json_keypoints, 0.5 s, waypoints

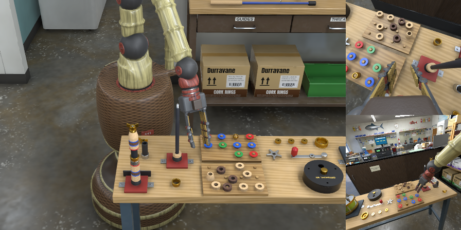R 588 90 66, 45 3 -89, 8 -100 1, 44. Base. Camera 1798 -462 1153, -76 28 -59, 34 94 0
{"arm": {"points": [534.5, 85.8, 173.6, 585.4, 121.3, 66.1, 590.6, 57.7, 66.5]}, "base": [0.0, 0.0, 0.000]}

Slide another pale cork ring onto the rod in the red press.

{"arm": {"points": [651.5, 171.6, 175.3, 695.5, 215.5, 67.8, 711.5, 153.7, 68.1]}, "base": [-0.1, 0.1, 0.000]}
